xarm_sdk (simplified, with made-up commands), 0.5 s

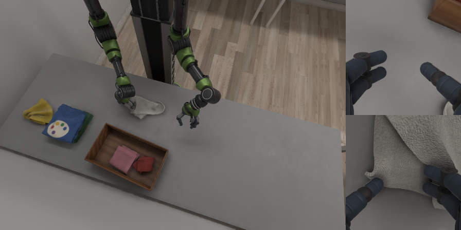R 355 -65 800, 0 5 -100, 8 100 5, 49, tips 0 -34 145, 12 33 146, -12 31 146. L 428 366 968, 42 0 -91, 17 -98 7, 42, tips 0 30 146, 12 -29 146, -12 -29 147. Base. Camera 698 362 1835, -33 -9 -94, -29 96 1
right.set_servo_cartesian([355.3, -65.0, 800.1, 177.0, 0.0, 175.7])
right.set_gripper_position(330)
right.move_thumb(0.0, -33.8, 144.7)
right.move_index(11.5, 33.2, 146.1)
right.move_middle(-11.5, 31.4, 146.4)
left.set_servo_cartesian([427.6, 366.2, 967.7, 175.3, -24.6, 11.6])
left.set_gripper_position(280)
left.move_thumb(0.0, 30.1, 145.7)
left.move_index(11.5, -28.6, 146.5)
left.move_middle(-11.5, -28.6, 146.8)
base.move(0.0, 0.0, 0.0)

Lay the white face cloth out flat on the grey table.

right.set_servo_cartesian([355.1, -72.8, 798.3, 176.9, 0.0, 175.7])
right.set_gripper_position(139)
right.move_thumb(0.0, -15.6, 140.5)
right.move_index(11.5, 18.9, 143.4)
right.move_middle(-11.5, 17.6, 143.4)
left.set_servo_cartesian([427.7, 366.0, 967.7, 175.3, -24.6, 11.6])
left.set_gripper_position(284)
left.move_thumb(0.0, 30.3, 145.7)
left.move_index(11.5, -28.9, 147.1)
left.move_middle(-11.5, -29.2, 147.1)
